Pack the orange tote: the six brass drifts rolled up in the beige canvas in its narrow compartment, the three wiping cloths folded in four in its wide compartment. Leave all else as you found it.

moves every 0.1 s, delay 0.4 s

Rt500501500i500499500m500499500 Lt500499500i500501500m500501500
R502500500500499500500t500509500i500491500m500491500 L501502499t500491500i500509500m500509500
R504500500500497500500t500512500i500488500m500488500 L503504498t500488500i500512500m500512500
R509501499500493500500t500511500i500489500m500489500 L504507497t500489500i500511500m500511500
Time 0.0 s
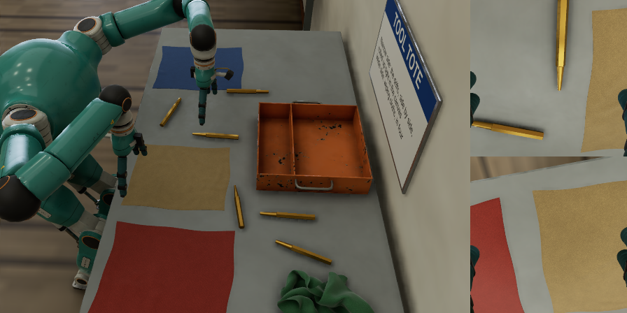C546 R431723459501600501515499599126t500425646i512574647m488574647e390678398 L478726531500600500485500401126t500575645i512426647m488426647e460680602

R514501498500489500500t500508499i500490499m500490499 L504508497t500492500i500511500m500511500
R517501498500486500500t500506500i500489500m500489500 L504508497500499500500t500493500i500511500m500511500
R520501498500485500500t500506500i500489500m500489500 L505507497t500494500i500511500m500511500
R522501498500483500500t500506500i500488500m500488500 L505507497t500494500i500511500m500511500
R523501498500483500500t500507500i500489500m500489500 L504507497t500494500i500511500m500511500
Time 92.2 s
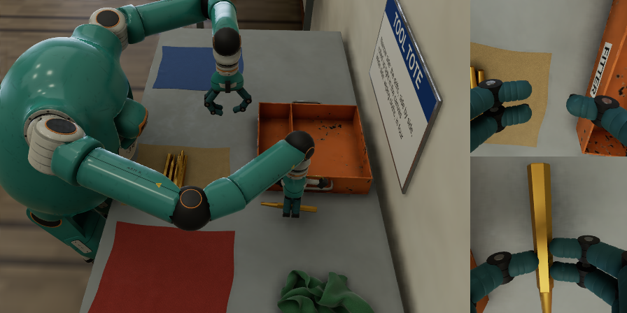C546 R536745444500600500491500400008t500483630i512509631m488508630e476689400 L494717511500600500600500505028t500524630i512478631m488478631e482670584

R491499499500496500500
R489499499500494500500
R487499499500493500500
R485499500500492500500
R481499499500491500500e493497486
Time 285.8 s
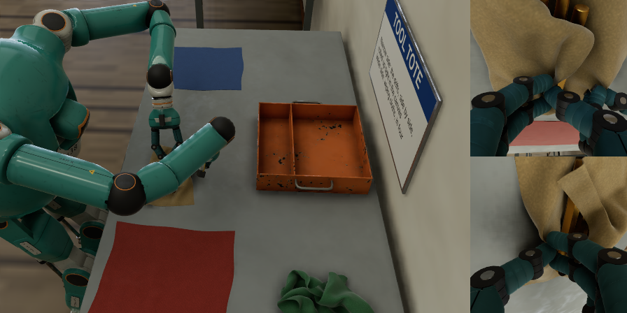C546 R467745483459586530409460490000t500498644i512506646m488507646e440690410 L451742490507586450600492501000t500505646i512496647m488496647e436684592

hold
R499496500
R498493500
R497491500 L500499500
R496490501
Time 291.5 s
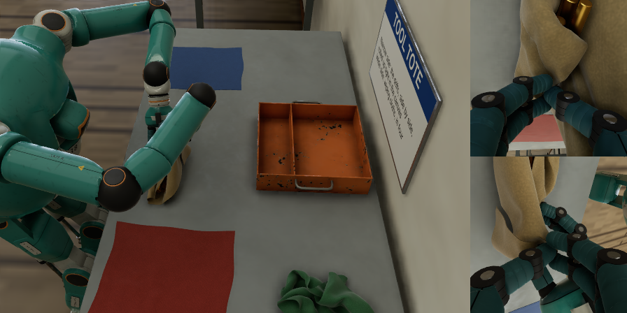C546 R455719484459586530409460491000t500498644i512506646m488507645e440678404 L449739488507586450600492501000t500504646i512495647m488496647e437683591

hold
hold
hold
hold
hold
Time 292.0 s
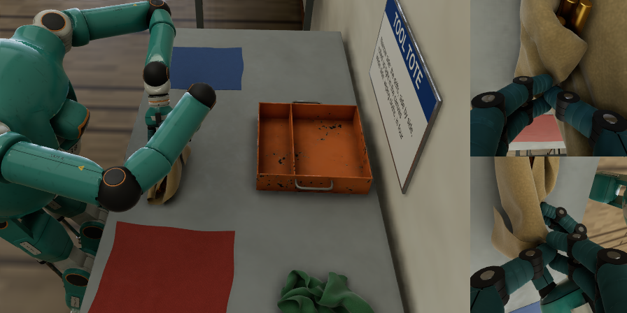C546 R455720484459586530409460491000t500498644i512506646m488507645e440678404 L449739488507586450600492501000t500504646i512495647m488496647e437683591

hold
R503500500499500500500 L502501500500501502500
R506501500499501499500 L503501500500502503500
R508502500499501498500e501495502 L504502500500502503500
R508503500499501498500 L505502499500502503500
R508503499499500498500 L505502499501502503500
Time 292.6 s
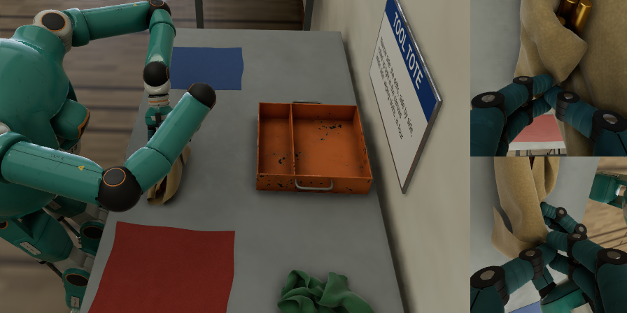C546 R455720484459586530409460491000t500498644i512506646m488507645e440678404 L449739488507586450600492500000t500504646i512495647m488496647e437683591

R508503500499500498500 L505502500501502503500
R509503500499501498500 L505502500500501503500
R509503500499501498500 L505502500500501504500
R508503500498501498500 L505502500501502504500
R508504499498501498500 L505502500501502503500
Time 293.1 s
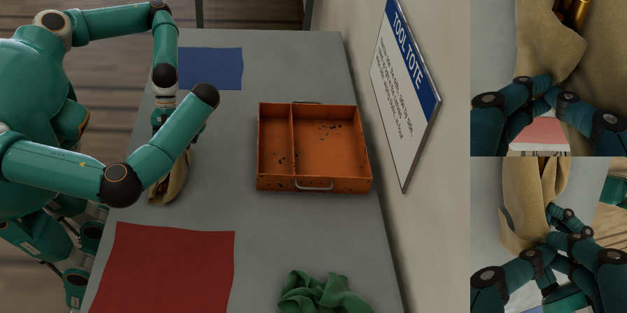C546 R460721484462588529407463492000t500498644i512506646m488507645e441677405 L451740488500587451600498497000t500504646i512495647m488496647e437684590

R508504499499500498500 L505503500501502503500
R508504500499500498500 L505503500501502503500
R508504500499501498500 L505503500501502504500
R508504500499501498500 L505502500501502504500
R508505500498500498500 L505503499501502504500
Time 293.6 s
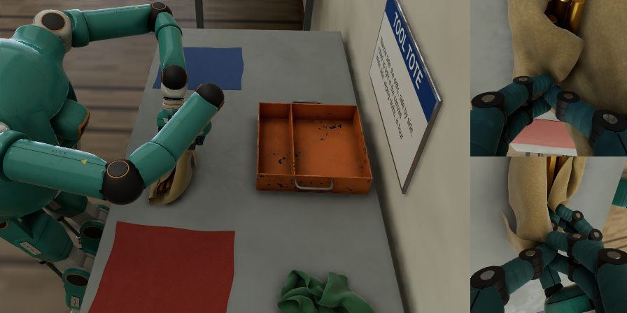C546 R464724484466590527406466495000t500498644i512506646m488507645e441677407 L454741488493587452600505493000t500504646i512496647m488496647e438684588

R508505500498500498500 L505503500501502503500
R508505500499501498500 L504503500501502503500
R508505499499501498500 L504503500501502504500
R507505499 L505503500501502504500
R505503500499500499500 L505502500501501503500
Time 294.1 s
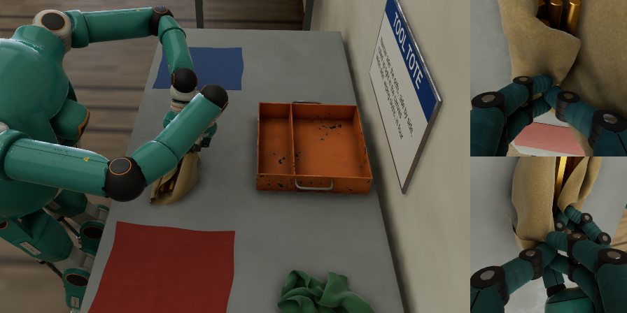C546 R468726484469592525405469496000t500498644i512506646m488507646e442677410 L456743488485587454599512490000t500504646i512496647m488496647e440686585

R503502500
hold
L500500500500500500500
hold
hold
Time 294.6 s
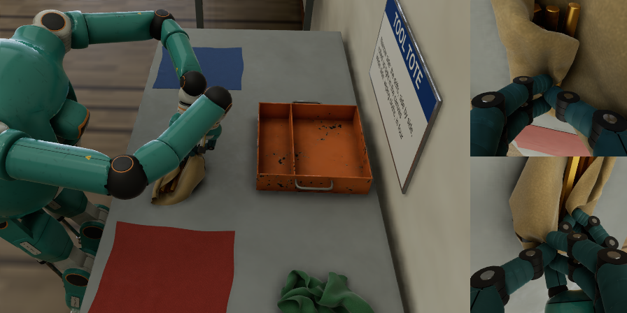C546 R472728484471593523404471497000t500498644i512506646m488507646e442678412 L458745488478587456597518487000t500504646i512496647m488496647e441687582

hold
hold
hold
hold
hold
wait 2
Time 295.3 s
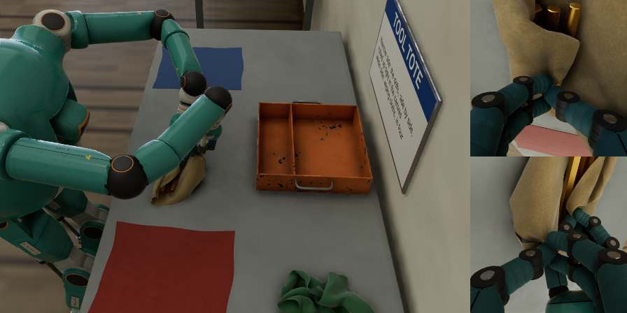C546 R472729484472593523404471497000t500498644i512506646m488507646e443678412 L458745488478587456597518487000t500504646i512496647m488496647e441687581

hold
hold
hold
hold
hold
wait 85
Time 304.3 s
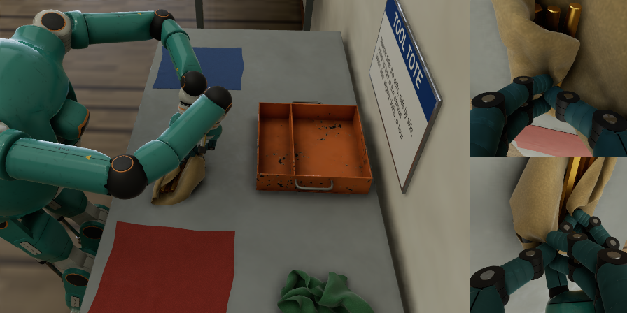C546 R472729484472593523404471497000t500498644i512506646m488507646e443678412 L458745488478587456597518487000t500504646i512496647m488496647e441687581

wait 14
L502501500500501501500
L504501500501501502500
R501499500 L505501500501501502500
L505501500501501502500
L505501500
R501500500 L505501500500501502500
R501500499 L505501501500501502500
L505501500501501502500
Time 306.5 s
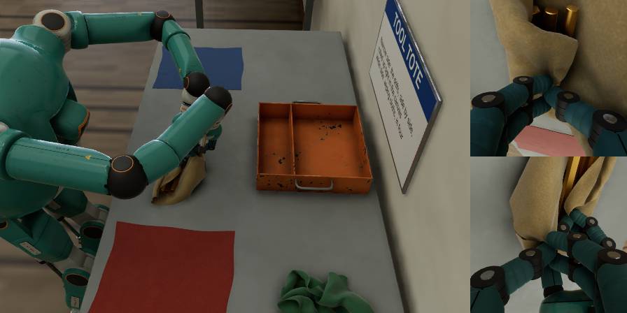C546 R472729484472593523404471497000t500498644i512506646m488507646e443678412 L459745488475587457597521486000t500504646i512496647m488496647e442688580

L504502500501501502500
R501499500 L504502500501501502500
L504503500501501502500
R501499500 L504502500501501502500
L504503500501501502500
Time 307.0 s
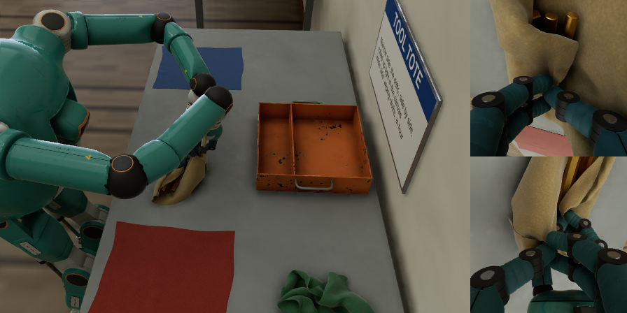C546 R472728483472593523404471497000t500498644i512506646m488507646e443678412 L461745488471586459596524484000t500504646i512496647m488496647e443688578

L504503500500501502500
L504503500500501502500
L503503501501501502500
L502502500
hold
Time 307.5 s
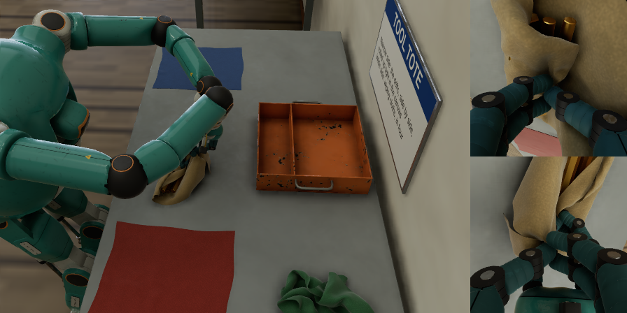C546 R473728483472593523404471497000t500498644i512506646m488507646e443678412 L463747488467586461594528483000t500504646i512496647m488496647e444689574

hold
hold
hold
hold
hold
